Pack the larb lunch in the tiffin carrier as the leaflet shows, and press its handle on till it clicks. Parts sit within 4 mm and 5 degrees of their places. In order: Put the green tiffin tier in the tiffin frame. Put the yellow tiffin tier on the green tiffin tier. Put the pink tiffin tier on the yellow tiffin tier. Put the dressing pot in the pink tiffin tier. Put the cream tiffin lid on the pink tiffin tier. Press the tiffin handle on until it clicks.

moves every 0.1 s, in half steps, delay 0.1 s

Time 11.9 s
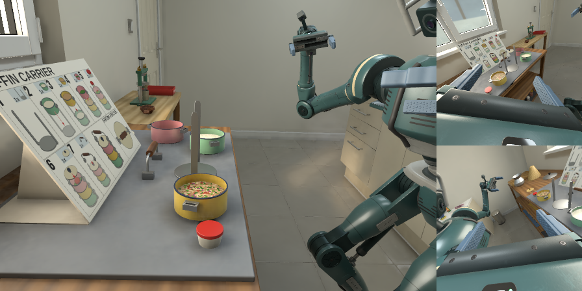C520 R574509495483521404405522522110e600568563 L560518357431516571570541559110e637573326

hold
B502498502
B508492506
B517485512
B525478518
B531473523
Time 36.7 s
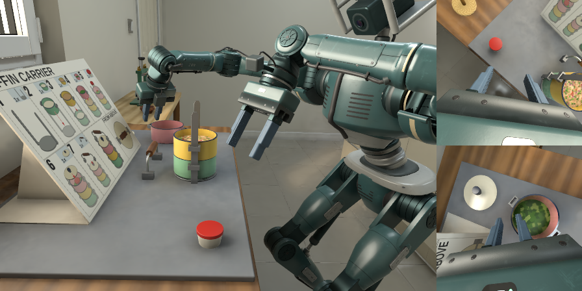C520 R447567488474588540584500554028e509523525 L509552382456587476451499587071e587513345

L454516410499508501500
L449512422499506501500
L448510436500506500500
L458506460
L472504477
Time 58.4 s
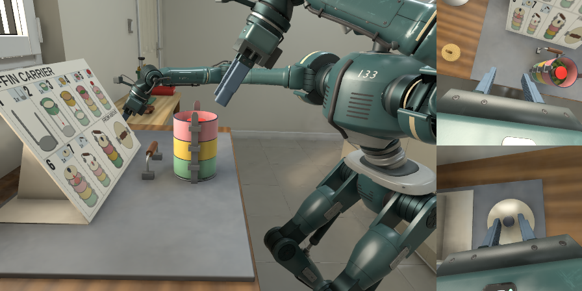C520 R415581498445583490482500598037e512536540 L498527382450586499499500600055e586508347

hold
R500500500501500499463
hold
hold
hold
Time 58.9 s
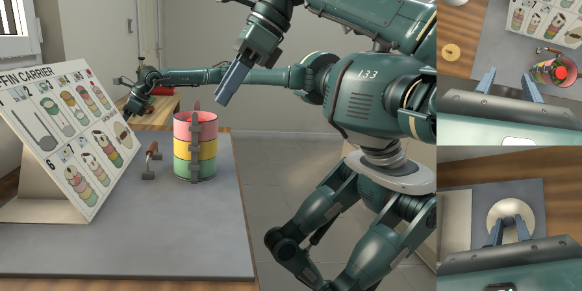C520 R415581498445583490482500598024e512536540 L498527382450586499499500600055e586508347

hold
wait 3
R500488500
R500472500
R500442500499498501500
R504420499
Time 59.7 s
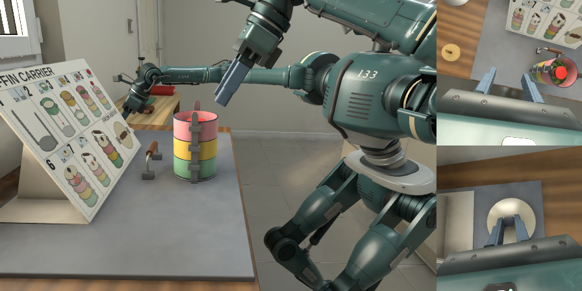C520 R415577498445583490482499598022e511535540 L498527382450586499499500600055e586508347

R520406495500496500500e504452513
R538404488500492500500
R555408479500488500500
R568418470499484499500
R575426460499482499500
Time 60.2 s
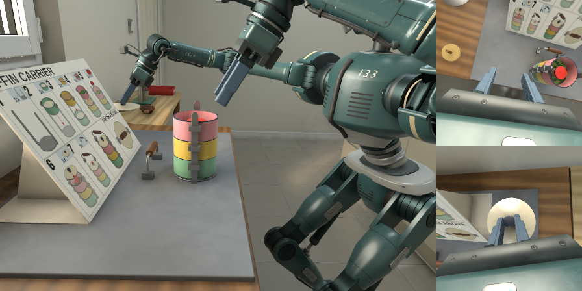C520 R424554495445583486475500597022e514525545 L498527382450586499499500600055e586508347

R580432453500482500500
R581438446500484500500
R583442439499484499500
R581450432500484497500
R580454427501484499500
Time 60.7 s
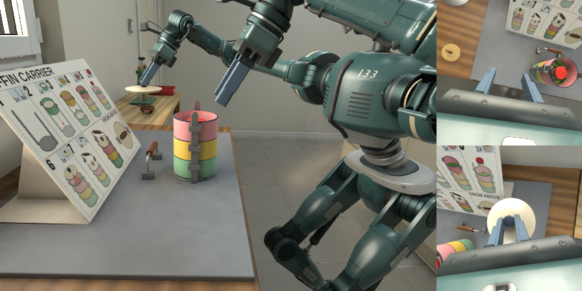C520 R445537482448583478461500592022e517519550 L498527382450586499499500600055e586508347

R579458423500486500500
R577462422500486500500
R577466419499484499500
R577470416499484499500e495472463
R577476416500484500500
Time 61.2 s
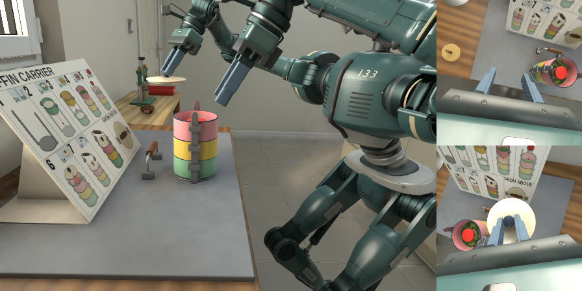C520 R465527462452583471449500586022e515513544 L498527382450586499499500600055e586508347

R577482416500484500500
R577490416500482500500
R579500417500482500500
R579518420500480500500
R574536425500480500500
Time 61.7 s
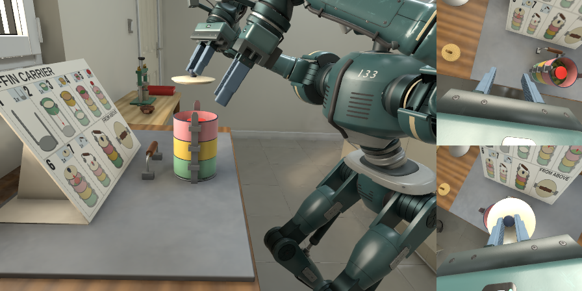C520 R486525441457583465437500577022e514507532 L498527382450586499499500600055e586508347

R559554440499484499500
R540562458499490499500
R521552479
R510536493500496500500
R503518500
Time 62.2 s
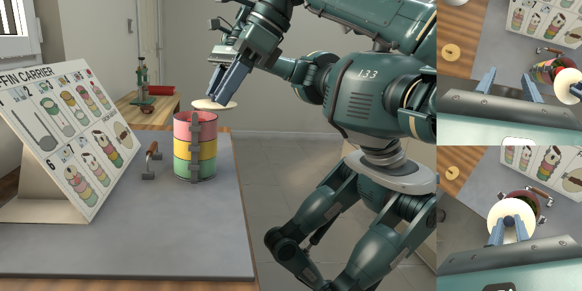C520 R498538429461583460429500570022e511511524 L498527382450586499499500600055e586508347

R501508501
R500502500
hold
hold
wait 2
R490500501
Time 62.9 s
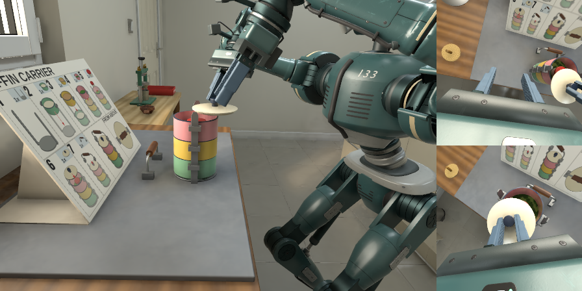C520 R498540429461583460428500570022e511513524 L498527382450586499499500600055e586508347

R477502500
R459508501e500502503
R449510499
R453508501
R469506500
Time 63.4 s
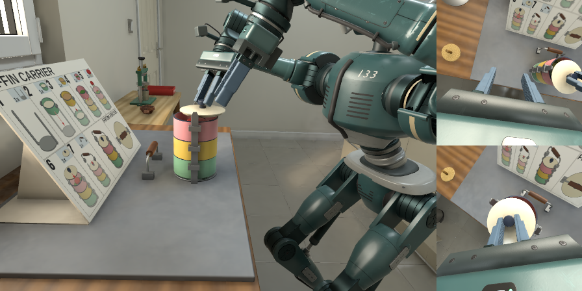C520 R489541429462583460428500570022e511513525 L498527382450586499499500600055e586508347

R486506500
R494508500
R499514501
R500518500500500500514
R500514500
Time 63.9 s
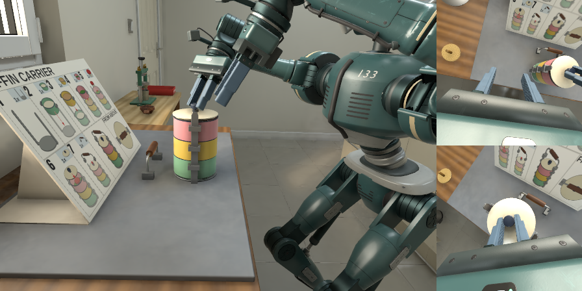C520 R486544429461583460428500569022e510515525 L498527382450586499499500600055e586508347

hold
hold
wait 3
R500486500
R500472500
R500458500500498500500
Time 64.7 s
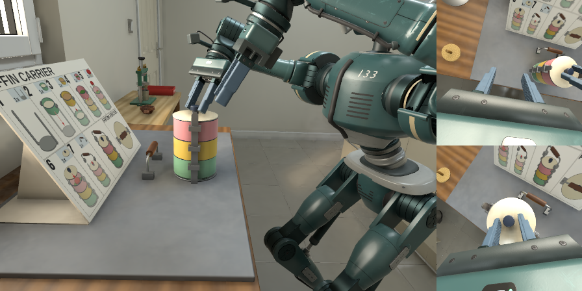C520 R486544429462583460428500569036e510516525 L498527382450586499499500600055e586508347

R496454501501494501500
R487458501501486501500
R475470503501478499503
R459480507503472497500
R445488509504470499500
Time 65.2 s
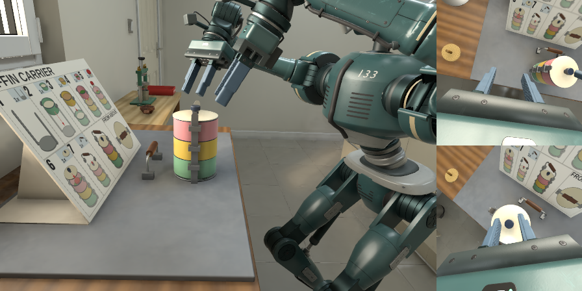C520 R483534429466584457422500562040e511513524 L498527382450586499499500600055e586508347

R425506512506466500500
R412528513504464499503
R411554515504464499500
R422570512506464500500
R445578506506464500500
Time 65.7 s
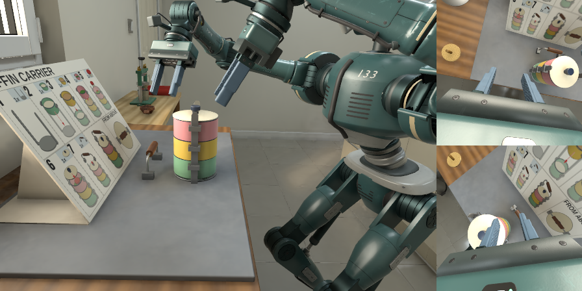C520 R464538432482586453407500536042e510518520 L498527382450586499499500600055e586508347

R467582501504464501500
R490582498503466500500
R506576494503470500500
R511558494503480500500
R510538496503488500500
